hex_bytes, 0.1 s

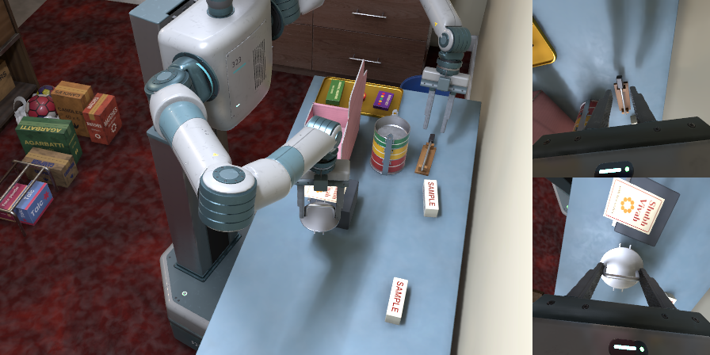R 90 1193 1026, 0 100 -2, 100 0 -9, 78. L 453 1253 1404, -13 93 -34, 93 0 -36, 40. Base. Camera 1325, -3 72 69, 100 4 0

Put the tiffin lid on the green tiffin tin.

8A48BA7628057F0831777800800800800800800B0D800800800
